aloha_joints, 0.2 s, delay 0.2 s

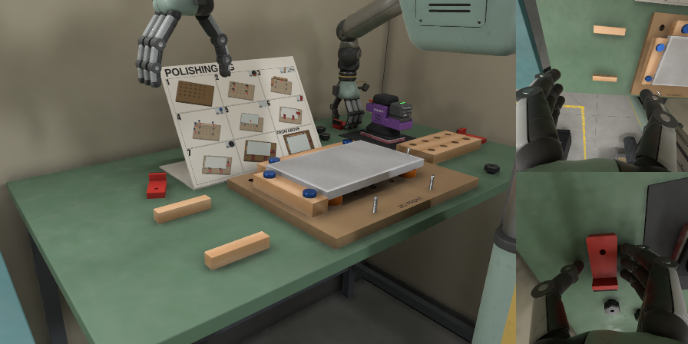R joints 77 40 -115 38 -60 19 -70, 600 -518 19, 1 0 -100, -97 26 -1, 56, tips 0 -38 145, 23 36 147, 0 36 146, -23 36 146. L joints 141 68 -130 134 -84 18 -130, 376 337 304, -1 0 -100, -18 -98 0, 119, tips 0 69 145, 23 -68 147, 0 -68 147, -23 -68 147. Torso joints 870. Base. Camera -197 792 405, 63 -69 -36, -73 -68 0
[2.458, 1.191, -2.269, 2.340, -1.470, 0.316, -2.273, 0.95, 0.000, 0.069, 0.145, 0.023, -0.068, 0.147, 0.000, -0.068, 0.147, -0.023, -0.068, 0.147, 1.349, 0.705, -2.015, 0.663, -1.040, 0.338, -1.216, 0.44, 0.000, -0.038, 0.145, 0.023, 0.036, 0.147, 0.000, 0.036, 0.146, -0.023, 0.036, 0.146, 0.870, 0.000, 0.000, 0.000]

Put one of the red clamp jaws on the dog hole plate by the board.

[2.457, 1.189, -2.269, 2.338, -1.469, 0.317, -2.273, 0.95, 0.000, 0.069, 0.145, 0.023, -0.068, 0.147, 0.000, -0.068, 0.147, -0.023, -0.068, 0.147, 1.343, 0.702, -2.016, 0.656, -1.034, 0.340, -1.217, 0.44, 0.000, -0.037, 0.145, 0.023, 0.036, 0.146, 0.000, 0.035, 0.147, -0.023, 0.036, 0.146, 0.870, 0.000, 0.000, 0.000]
